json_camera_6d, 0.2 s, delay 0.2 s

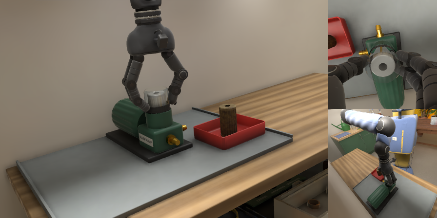R -16 -24 815, 10 95 28, -94 18 -28, 50, tips 0 -37 176, 15 35 178, -15 35 178. Base. Camera 350, -11 -95 -28
{"arm": {"position": [-0.016, -0.024, 0.815], "rotation": [0.318, 0.235, -0.919, -0.943, 0.184, -0.279], "gripper": 0.050, "thumb": [0.000, -0.037, 0.176], "index": [0.015, 0.035, 0.178], "middle": [-0.015, 0.035, 0.178]}, "base": [0.000, 0.000, 0.000]}

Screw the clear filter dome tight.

{"arm": {"position": [-0.016, -0.023, 0.816], "rotation": [-0.056, 0.293, -0.955, -0.993, 0.088, 0.085], "gripper": 0.035, "thumb": [0.000, -0.015, 0.170], "index": [0.015, 0.018, 0.174], "middle": [-0.015, 0.018, 0.174]}, "base": [0.000, 0.000, 0.000]}
